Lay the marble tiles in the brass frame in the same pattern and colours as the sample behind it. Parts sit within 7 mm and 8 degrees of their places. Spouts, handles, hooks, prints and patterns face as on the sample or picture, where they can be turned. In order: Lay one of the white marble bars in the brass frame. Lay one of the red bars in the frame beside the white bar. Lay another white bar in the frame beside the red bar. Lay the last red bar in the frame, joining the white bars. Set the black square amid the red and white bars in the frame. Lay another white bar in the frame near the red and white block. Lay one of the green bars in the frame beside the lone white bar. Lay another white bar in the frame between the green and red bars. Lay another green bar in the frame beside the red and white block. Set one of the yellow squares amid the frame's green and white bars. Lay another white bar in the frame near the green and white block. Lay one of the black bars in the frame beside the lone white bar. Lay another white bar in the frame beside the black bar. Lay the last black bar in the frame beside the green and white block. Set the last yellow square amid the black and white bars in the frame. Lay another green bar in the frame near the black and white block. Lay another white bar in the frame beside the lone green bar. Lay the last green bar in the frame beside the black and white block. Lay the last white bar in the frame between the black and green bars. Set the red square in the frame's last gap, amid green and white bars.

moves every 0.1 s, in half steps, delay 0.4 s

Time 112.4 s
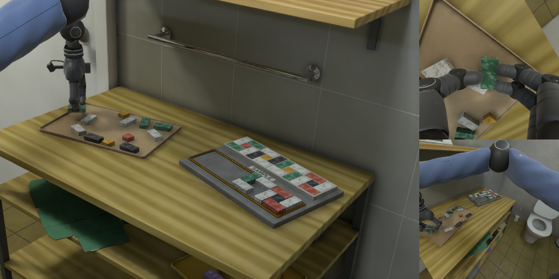C526 R399684678500600500487500599020t500478659i515520661m485520660e418571571

R584492429498490500500e555492435
R584496429500490500500e551494438
R582496429500492500500e549496436
R584498429500492500500e545498438
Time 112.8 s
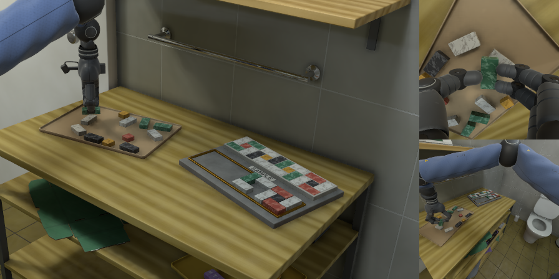C526 R415681665500600501481499598020t500478659i515520661m485520660e430566558

R584498429498490500500e541498438
R584496429498490498500e537498439
R582496429500492498500e535498439
R582496429500492500500e533500439
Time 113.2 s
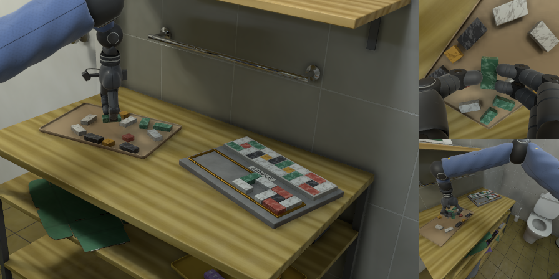C526 R434680650500600501474499597020t500478659i515520661m485520660e442563543

R584496429500492500500e531500441
R584496431498492498500e527502444
R584496431498492498500e524502446
R584498429500490500500e522502446
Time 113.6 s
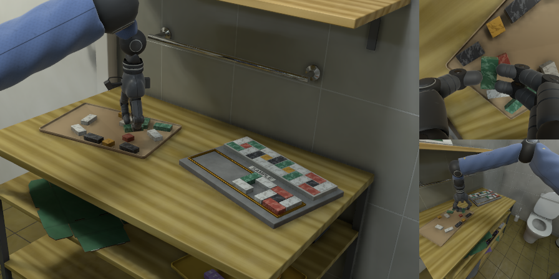C526 R453680634500600500467500594020t500478659i515520661m485520660e451562527

R584498429500490500500
R584496429500492498500
R582496429500492498500e524520450
R584496429498492498500e526530450
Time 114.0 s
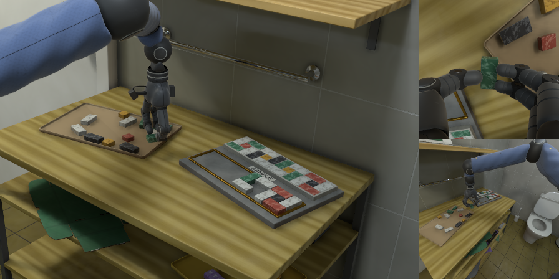C526 R472680619500600500461500592020t500478659i515520661m485520660e457561513

R584498429498490500500e520524456
R584498429500490500500e515514463
R582496431500492498500e511510465
R582494429500492498500e510510471
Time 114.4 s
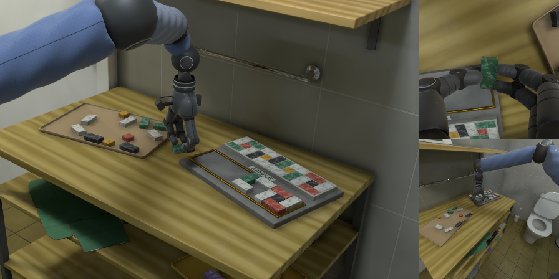C526 R491680603500600501455499589020t500478659i515520661m485520660e462562500

R584496431500492498500e508510477
R584496431498492498500e510522477
R579496433498490498500e514534479
R569498440500490498500
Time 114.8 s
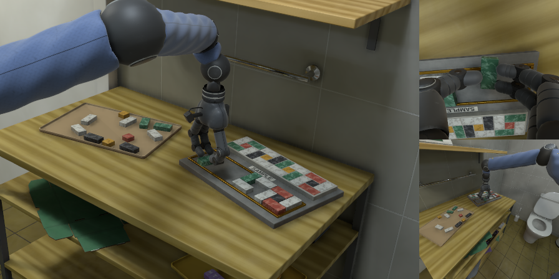C526 R510680588499600501449499586020t500478659i515520661m485520660e466565490

R556502451500492498500
R541504462498494498500
R526506476498496498500
R515508487500498498500
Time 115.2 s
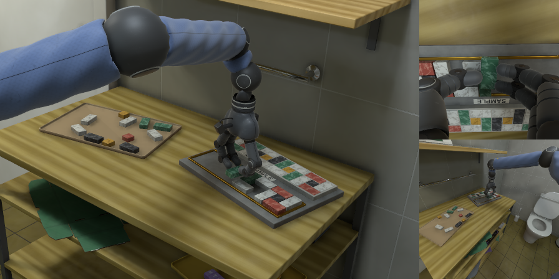C526 R529680573500600500443499582020t500478659i515520661m485520660e468568483

R505504494
hold
hold
hold
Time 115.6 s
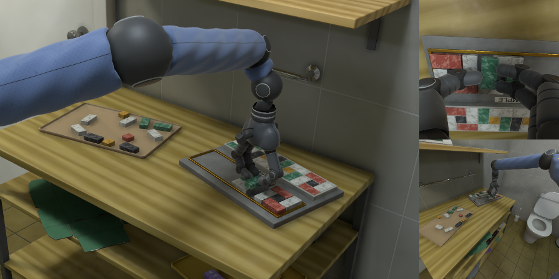C526 R539682565500600500439500579020t500478659i515520661m485520660e470571481

Rt500503499m500497498
hold
hold
R496496500
hold
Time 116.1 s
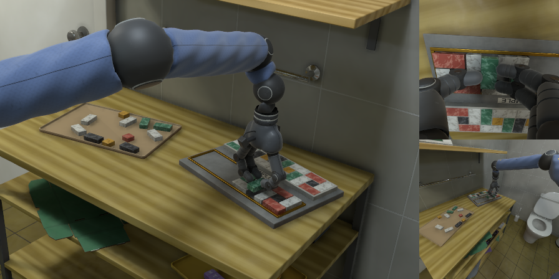C526 R540683564500600500439500579020t500478659i515520661m485520660e470572480

hold
hold
R498502500500498500500
R498510502500496500500
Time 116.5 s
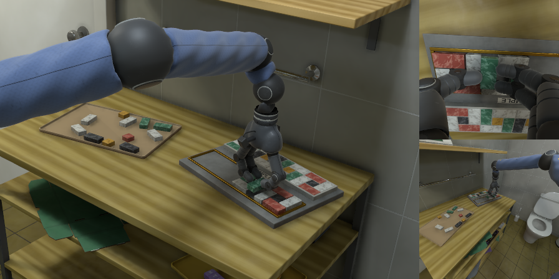C526 R540683564500600500439500579020t500477659i515520660m485520660e470572481

R498512502
R498510500
R498506498
R498504498t500503499i500498499m500498499
Rt500501500i500499500m500499500
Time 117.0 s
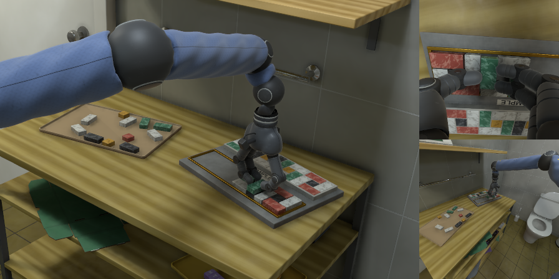C526 R540685564500600500437500578020t500477659i515520660m485520660e470572481

Rt500499500i500501500m500501500
Rt500497500i500502500m500503500
Ri500503500
Rt500498499i500503500
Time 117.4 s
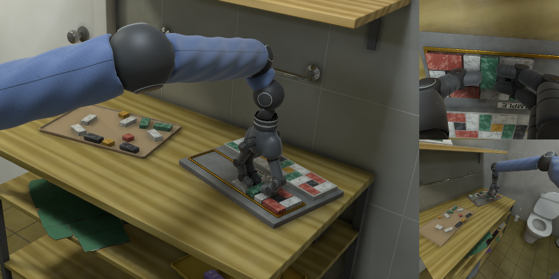C526 R541687564500600500437500578020t500478660i515520660m485520660e470574481

hold
hold
hold
hold
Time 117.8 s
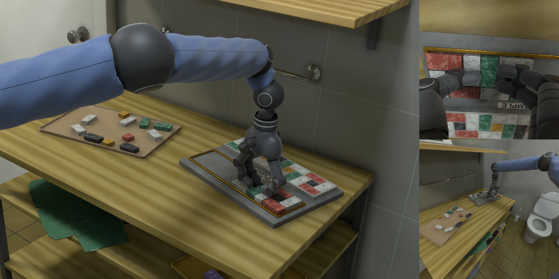C526 R541687564500600500437500578024t500475660i515522661m485522660e470574481

R496488500
R496480502
R489472509500504500500
R480468520500508500500e494490519
R465472537500514500500e494492527
R452478554500520500500e495500535
R440488569500522500500e496506543
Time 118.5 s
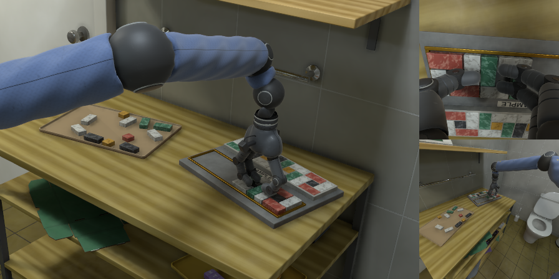C526 R541686564500600500437500578026t500475659i515523661m485523660e470573481

R430496578500524500500e496510549
R425498583500524500500e495510555
R427496582500524500500e493510557
R427494582500524502500e491512559
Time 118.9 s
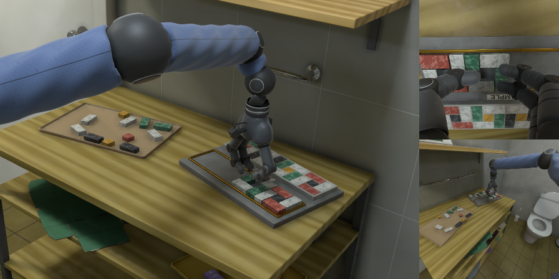C526 R534680572500600500446500584026t500475659i515523661m485523660e469570484

R427496582500524502500e489514561
R427498582500524500500e487516563
R427496584500526500500e483514566
R427496584500524500500e482514568
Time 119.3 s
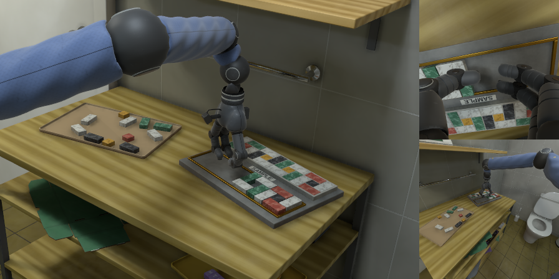C526 R519680590501600500462500592026t500475659i515523661m485523660e467570494

R427496584502524500500e478508570
R427496582502524500500e470496573
R426496580500524500500e464496577
R427494582500524500500e466508577
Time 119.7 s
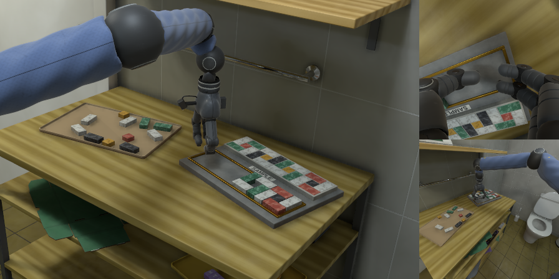C526 R505680605500600500477500597026t500475659i515523661m485523660e464572507

R427496584500524500500e466518577
R427498582500524500500e462518577
R427498582502524500500e452500578
R427496582502524500500e448502579
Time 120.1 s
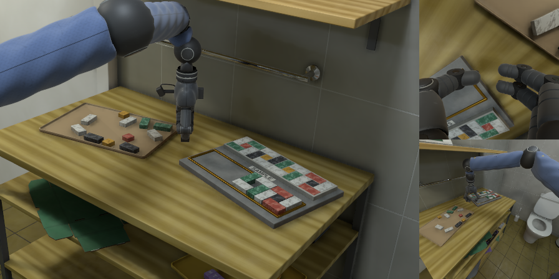C526 R488680626500600500498500600026t500475659i515523661m485523660e458570522

R427494582500524500500e448516579
R429498582500524500500e447528583
R429498584502524500500e437516586
R427498582502524500500e429510584
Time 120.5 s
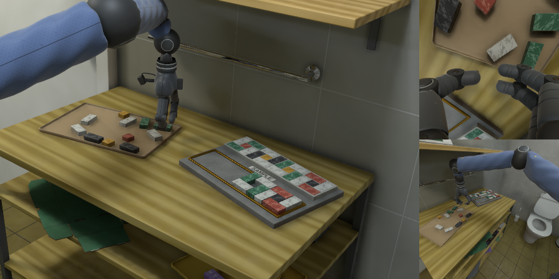C526 R474680642500600499514501599026t500475659i515523661m485523660e449571538

R426496580502524500500e427518584
R430506576500524500500
R438518569500524500500
R449524557502522498500
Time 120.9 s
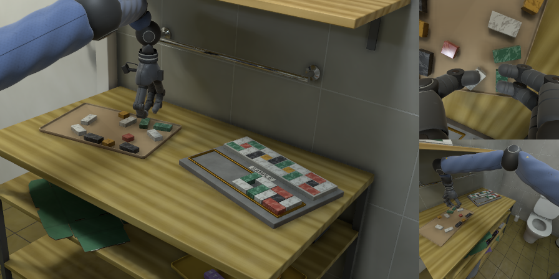C526 R459680660500600500532500595026t500475659i515523661m485523660e436573555

R461522541502518498500
R474516526502512500500
R483512515500508500500
R493504507
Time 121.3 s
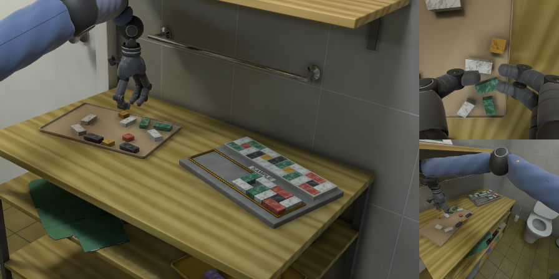C526 R442682679499600499551501586026t500475659i515523661m485523660e421578571

hold
R496498498
hold
hold
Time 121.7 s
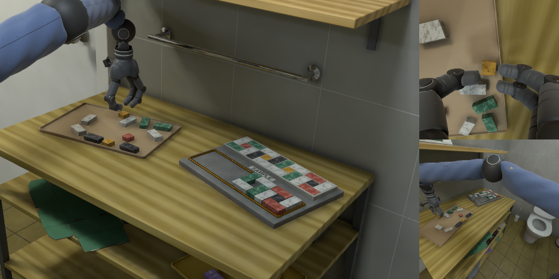C526 R436687686500600500560500580026t500475659i515523661m485523660e415584578

hold
R498498496
hold
R498498496
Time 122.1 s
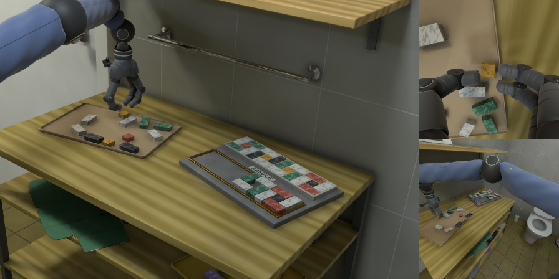C526 R436687686500600500560500580026t500475659i515523661m485523660e414585578

hold
R496498498
hold
R496502498
R496510498500502500500
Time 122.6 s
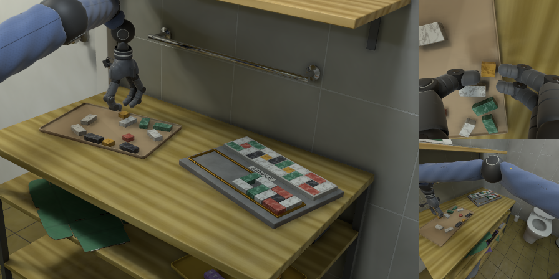C526 R436687686500600500560500580026t500475659i515523661m485523660e415584578

R496516496
R498518498
R498514498
R498508498
R498502498
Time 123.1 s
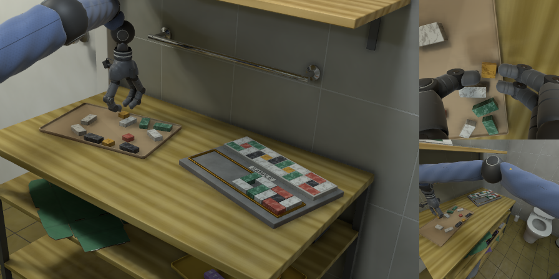C526 R436688686500600500560500580026t500475659i515523661m485523660e415585578

hold
Rt500506500i500495499m500496500
Rm500495500
Rt500506500i500494500
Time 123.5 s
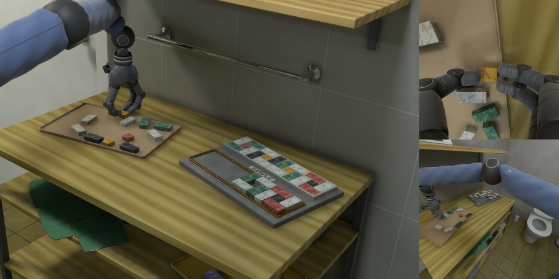C526 R436692686500600500561501579026t500475659i515523661m485523660e416587578

R496498498t500500499i500499500m500499500
Rt500501498i500498499m500498499
Rt500503497i500497498m500498498
Rt500503498i500498498
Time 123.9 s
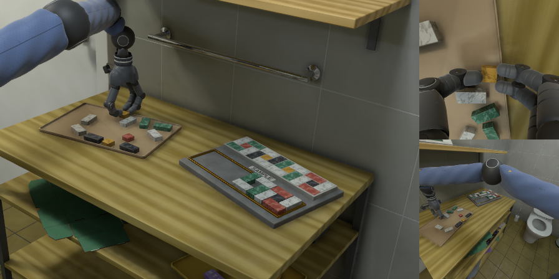C526 R436692686500600500561500579020t500478659i515521660m485521660e416587578

Ri500497499m500498499
Rt500504499
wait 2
R498496498
R498494498
R498488498
R498486498
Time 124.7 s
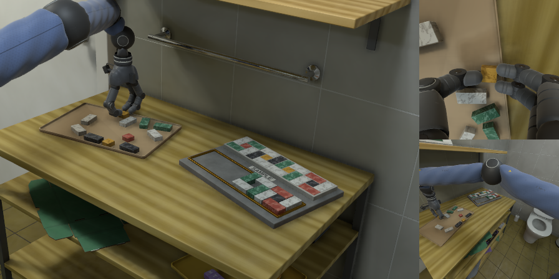C526 R436692686500600500561500579020t500478659i515520660m485521660e416587578

R496488498
hold
hold
hold
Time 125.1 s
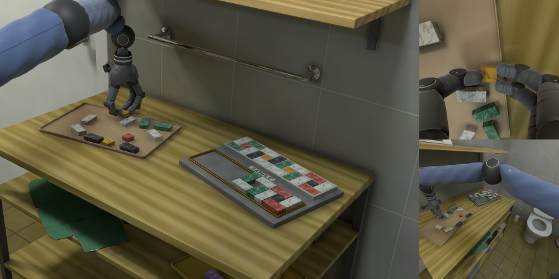C526 R436691686500600500561500580020t500478659i515520661m485521660e416587578

R498490498
R498480498
R501472494500494500500e494488499
R507474487500488500500e499484494
R516474479500480500500
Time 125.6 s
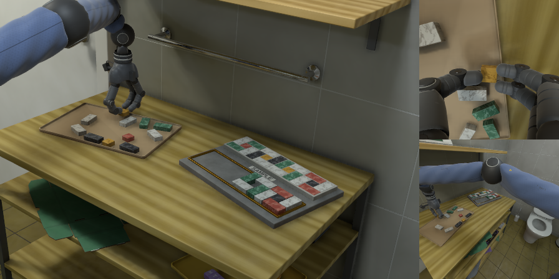C526 R436690686500600500561500579020t500478659i515520661m485521660e416586578

R522476470500474500500
R531478461500468500500
R538482453500464500500
R544484446500462500500
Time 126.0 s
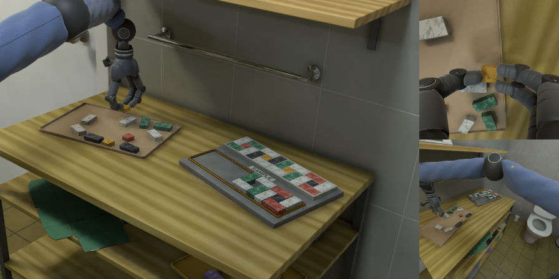C526 R437685684500600500556500583020t500478659i515520661m485521660e416582576

R545488444500462500500e537474457
R545490444500462500500e533474457
R546494446500462500500e533482457
R545498444500462500500e531488461
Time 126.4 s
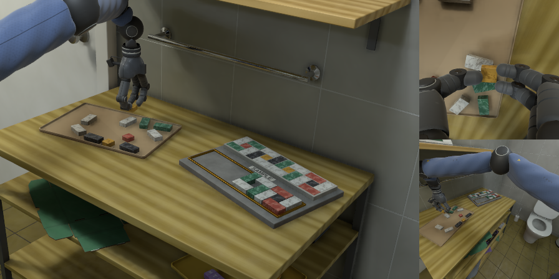C526 R445681675500600500533500594020t500478659i515520661m485521660e424576568

R547496444500464500500e529486461
R547498444500464500500e531494461
R546496446500462500500e537508461
R545498444500462500500
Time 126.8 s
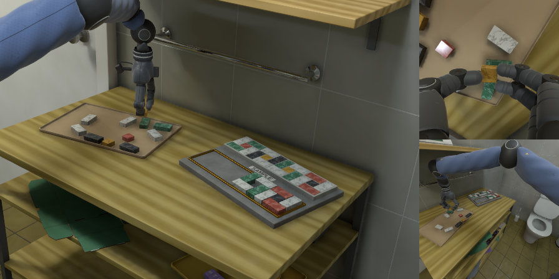C526 R456680664500600500505500600020t500478659i515520661m485521660e432569557

R545498444500464500500
R545496444498464500500e527506464
R546496446498462500500e527510464
R546498446500462500500
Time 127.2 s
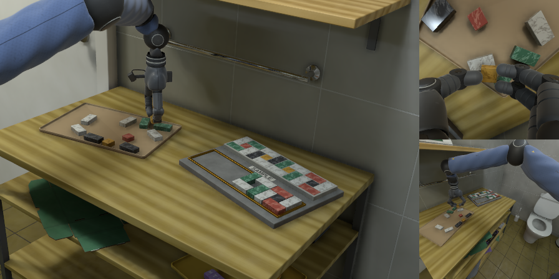C526 R467680652500600501476499597020t500478659i515520661m485521660e440566546

R545496444500464500500e527506460
R545494444500464498500e529514459
R547496444500462498500e523508464
R548498446500462500500e519504466
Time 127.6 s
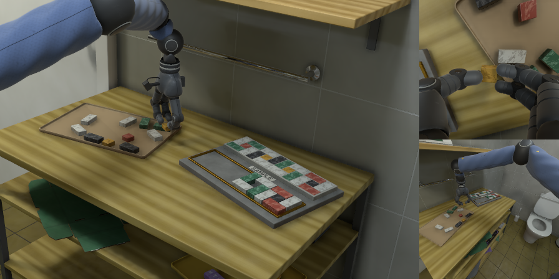C526 R477680640499600500450499586020t500478659i515520661m485521660e447565536

R546496446500462500500e523514466
R545496444498462500500
R545498444500464500500
R546496446500464498500e521514464
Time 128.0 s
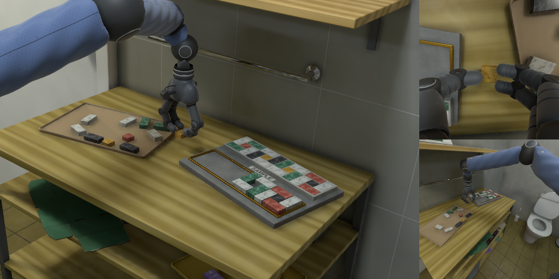C526 R488680628500600500428499569020t500478659i515520661m485521660e453565526

R545496444500462498500e521518466
R546498446500462500500
R546498446500462500500
R546494446500464498500e516514471
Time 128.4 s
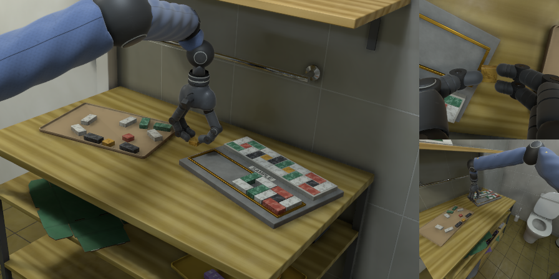C526 R499680615499600500411499546020t500478659i515520661m485521660e458565516

R545494444500464498500e518518470
R547498444500462500500
R548496446500462500500e510512477
R546496446500462498500e514520477
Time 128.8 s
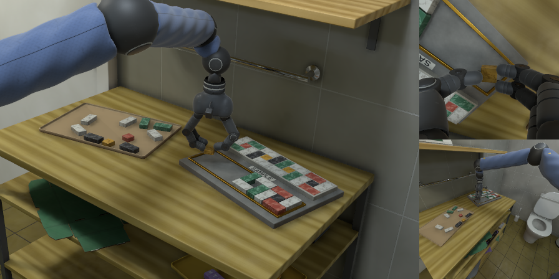C526 R508681605499600500402499522020t500478659i515520661m485521660e461565508

R545496444500462498500
R543496444500462500500
R545496444500462500500e509514485
R544496450500464498500e511524487
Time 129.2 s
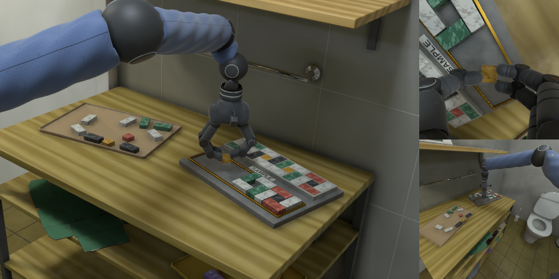C526 R521680592499600500400499490020t500478659i515520661m485521660e465567500

R538498455498464498500
R531502461500466498500
R522504472500472498500e508518495
R512508479500480500500e510528499
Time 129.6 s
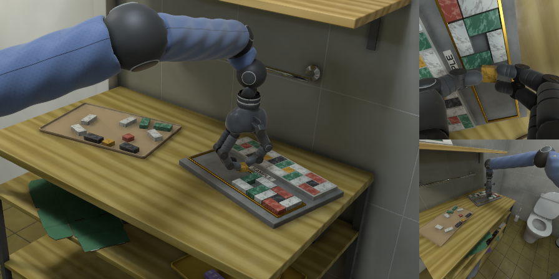C526 R531680580499600500407499462020t500478659i515520661m485521660e467568493

R507510487500488500500e508526505
R503506494500494498500e507520507
hold
hold
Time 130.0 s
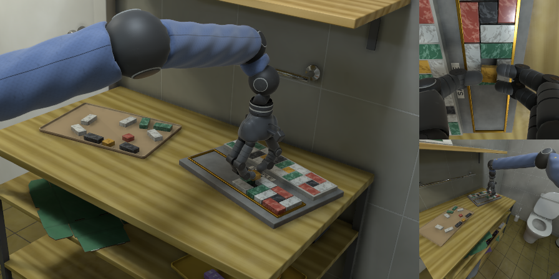C526 R538682573500600500419500442020t500478659i515520661m485521660e468570489

R496496500500500500500
hold
hold
R494502501
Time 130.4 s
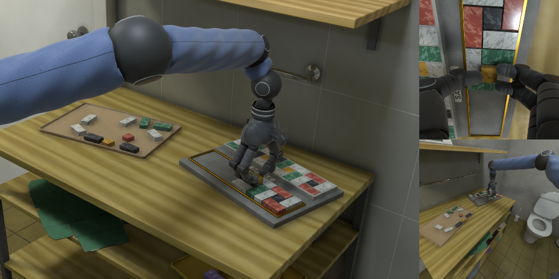C526 R539683571500600500421500438020t500478659i515520661m485521660e469572488

R494508502500498500500
R494512502
R496512500
R496508500
R498502500t500502498i500497498
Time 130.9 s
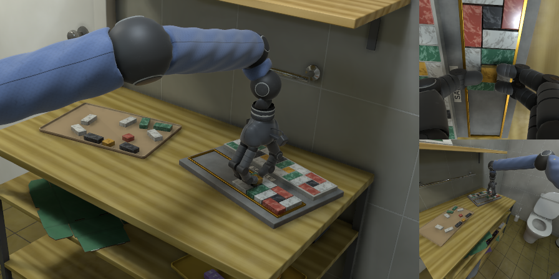C526 R539684571500600500421500438020t500478659i515520661m485521660e469573488

Rt500501500i500499500m500499500
Rt500499500i500501500m500501500
Rt500498500i500503500m500503500
Rt500497500
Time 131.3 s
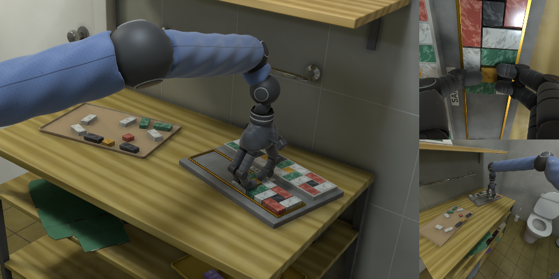C526 R539687572499600500422499438020t500478659i515520661m485521660e470574488

Ri500503500
Ri500501500
hold
hold
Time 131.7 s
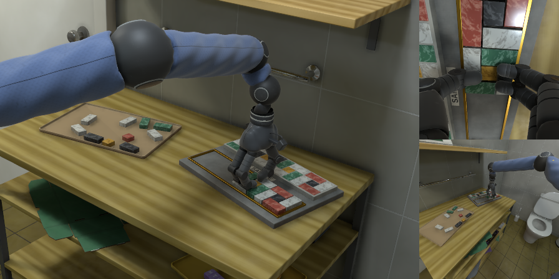C526 R539687572500600500422499438022t500477659i515522661m485522660e470574488

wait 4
R496494500
hold
hold
hold
R498490500
R496480502
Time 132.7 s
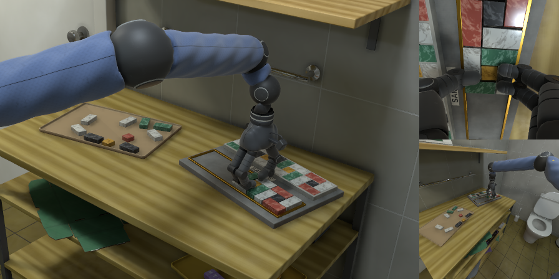C526 R539687572500600500422500438026t500475659i515523661m485523660e470574488

R489472509
R479470518
R466474531500502500500
R452480546500504500500
R439488561500504500500
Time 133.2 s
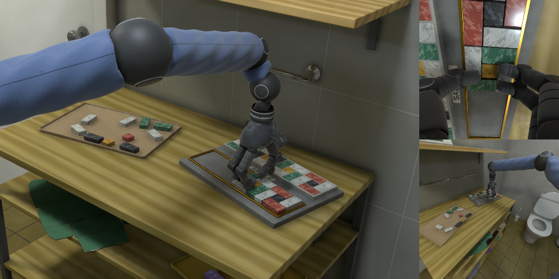C526 R539685573500600500422500438026t500475659i515523661m485523660e469573489

R432494572500504500500
R426498576e488502553
R426498574500504500500e486500553
R426494574
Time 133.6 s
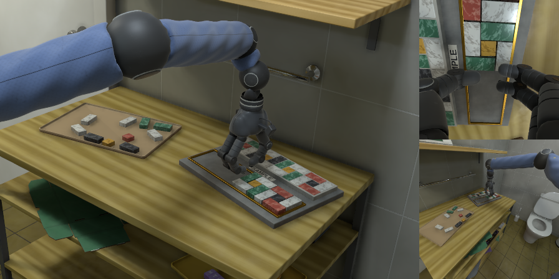C526 R531680581500600500421500439026t500475659i515523661m485523660e468571491

R428496572500504500500
R428498572
R426496574500504502500
R426496574
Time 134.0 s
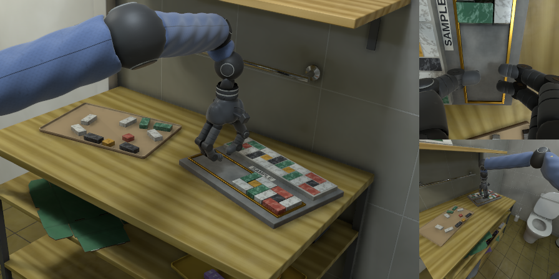C526 R515680597500600500419500441026t500475659i515523661m485523660e465569499

R428496574502504500500e479506562
R428496574e475504564
R428494574500504500500e472508569
R428496574500504500500e472514569
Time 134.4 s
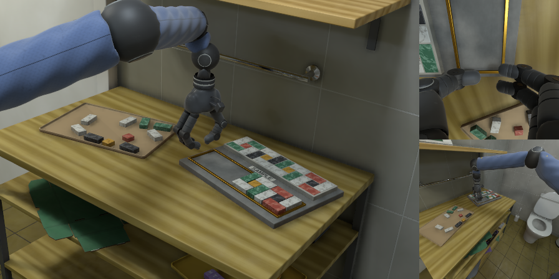C526 R500680613500600499417499444026t500475659i515523661m485523660e462570510

R428498574e469514567
R432508570502504500500e469516567
R437518563e473524562
R450522550500502500500
